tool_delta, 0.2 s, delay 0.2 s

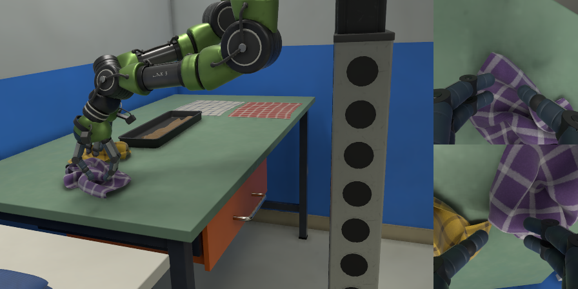R -363 335 1161, -37 93 -9, -9 -13 -99, 40, tips 0 -29 145, 12 28 147, -12 28 147. L -312 351 984, 1 100 0, -100 1 3, 26, tips 0 22 145, 12 -21 146, -12 -21 147. Base. Camera 1204, -1 28 96, 100 5 0

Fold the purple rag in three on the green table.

R503499512500500500499t500500500i500500500m500500500 L499499510500500500501t500500500i500500500m500500500 B500500500
